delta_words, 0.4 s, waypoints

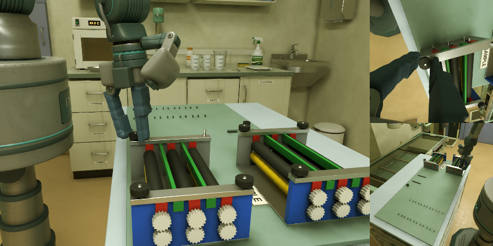R -86 185 549, 11 99 -4, 94 -12 -33, 25. Base. Camera 296, 0 28 96, 100 -1 0

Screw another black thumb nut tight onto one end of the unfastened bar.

R left 6 down 2 cw 5 close 25 B500499500
